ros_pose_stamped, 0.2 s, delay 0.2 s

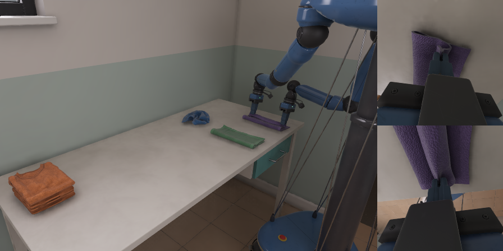R 396 -11 843, -6 19 -98, 31 -93 -20, 4. L 609 62 842, -7 19 -98, 35 -91 -20, 4. Base. Camera -803 1115 1484, 85 -35 -40, -38 -93 2
right_pose: {position: {x: 0.3958, y: -0.0109, z: 0.8427}, orientation: {x: -0.982, y: -0.157, z: 0.016, w: 0.101}}
right_gripper: {position: 0.0039}
left_pose: {position: {x: 0.6095, y: 0.0619, z: 0.8421}, orientation: {x: -0.978, y: -0.183, z: 0.018, w: 0.100}}
left_gripper: {position: 0.0038}
base: {forward: 0.0000, left: 0.0000, turn_left: 0.000}

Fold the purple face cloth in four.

right_pose: {position: {x: 0.3951, y: -0.0100, z: 0.8501}, orientation: {x: -0.983, y: -0.157, z: 0.017, w: 0.099}}
right_gripper: {position: 0.0000}
left_pose: {position: {x: 0.6103, y: 0.0632, z: 0.8498}, orientation: {x: -0.978, y: -0.183, z: 0.018, w: 0.101}}
left_gripper: {position: 0.0000}
base: {forward: -0.0001, left: 0.0001, turn_left: 0.000}
